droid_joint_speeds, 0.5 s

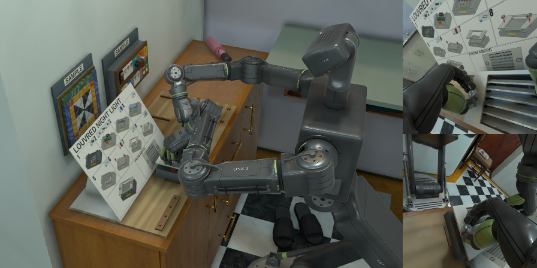R joints 77 28 -73 62 114 -99 -96, 497 -140 94, -3 4 -100, -67 74 5, 19, tips 16 30 124, 24 63 125, 6 63 125, -10 40 66, -22 39 60. L joints 77 11 -83 97 40 -112 108, 503 22 96, 4 2 -100, -84 -55 -5, 16, tips 15 -32 124, 24 -64 125, 6 -63 125, -10 -40 64, -21 -40 57. Torso joints 355. Base. Camera 59 1225 1181, 22 -76 -61, -96 -29 2

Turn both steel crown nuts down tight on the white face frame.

[-0.16, 0.66, 0.00, 1.06, -0.50, 1.27, 1.99, 1.00, 0.007, 0.048, -0.021, -0.004, -0.024, -0.010, -0.001, -0.021, -0.011, 0.000, 0.000, -0.009, 0.002, 0.001, -0.007, 0.06, 0.64, -0.06, 0.35, 0.27, 1.41, -1.67, 1.00, -0.002, 0.000, 0.001, 0.000, 0.003, -0.001, 0.000, 0.000, 0.000, 0.000, 0.000, -0.008, -0.001, -0.001, -0.005, -0.001, 0.000, 0.000, 0.000]
